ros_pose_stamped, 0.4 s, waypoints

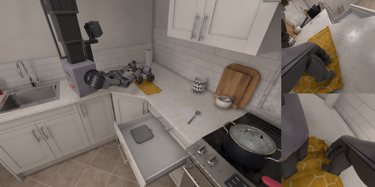R 736 -58 306, 1 0 -100, 90 44 1, 23, tips 15 28 124, 22 66 125, 5 66 125, -12 66 122, -32 67 109. L 615 12 306, 0 0 -100, 4 100 0, 23, tips 15 -28 124, 22 -66 125, 5 -66 125, -12 -66 122, -32 -67 109. Base. Camera -295 -1085 1052, 55 64 -53, 75 -67 -3
right_pose: {position: {x: 0.7359, y: -0.0582, z: 0.3061}, orientation: {x: 0.527, y: 0.850, z: 0.002, w: 0.002}}
right_gripper: {position: 0.0234}
right_thumb: {thumb_x: 0.0152, thumb_y: 0.0275, thumb_z: 0.1245}
right_index: {index_x: 0.0222, index_y: 0.0661, index_z: 0.1254}
right_middle: {middle_x: 0.0050, middle_y: 0.0657, middle_z: 0.1250}
right_ring: {ring_x: -0.0125, ring_y: 0.0659, ring_z: 0.1220}
right_little: {little_x: -0.0323, little_y: 0.0671, little_z: 0.1092}
left_pose: {position: {x: 0.6151, y: 0.0121, z: 0.3057}, orientation: {x: 0.020, y: 1.000, z: 0.000, w: 0.000}}
left_gripper: {position: 0.0231}
left_thumb: {thumb_x: 0.0151, thumb_y: -0.0277, thumb_z: 0.1239}
left_index: {index_x: 0.0221, index_y: -0.0658, index_z: 0.1251}
left_middle: {middle_x: 0.0050, middle_y: -0.0659, middle_z: 0.1249}
left_ring: {ring_x: -0.0125, ring_y: -0.0664, ring_z: 0.1218}
left_little: {little_x: -0.0323, little_y: -0.0671, little_z: 0.1094}
base: {forward: 0.0000, left: 0.0000, turn_left: 0.000}

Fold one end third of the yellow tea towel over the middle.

right_pose: {position: {x: 0.7356, y: -0.0570, z: 0.3020}, orientation: {x: 0.527, y: 0.850, z: 0.002, w: 0.002}}
right_gripper: {position: 0.0131}
right_thumb: {thumb_x: 0.0152, thumb_y: 0.0329, thumb_z: 0.1245}
right_index: {index_x: 0.0211, index_y: 0.0601, index_z: 0.1255}
right_middle: {middle_x: 0.0050, middle_y: 0.0617, middle_z: 0.1250}
right_ring: {ring_x: -0.0114, ring_y: 0.0589, ring_z: 0.1220}
right_little: {little_x: -0.0313, little_y: 0.0631, little_z: 0.1092}
left_pose: {position: {x: 0.6164, y: 0.0128, z: 0.3011}, orientation: {x: 0.020, y: 1.000, z: 0.000, w: 0.000}}
left_gripper: {position: 0.0000}
left_thumb: {thumb_x: 0.0164, thumb_y: -0.0472, thumb_z: 0.1185}
left_index: {index_x: 0.0210, index_y: -0.0554, index_z: 0.1228}
left_middle: {middle_x: 0.0050, middle_y: -0.0603, middle_z: 0.1236}
left_ring: {ring_x: -0.0125, ring_y: -0.0614, ring_z: 0.1218}
left_little: {little_x: -0.0313, little_y: -0.0621, little_z: 0.1094}
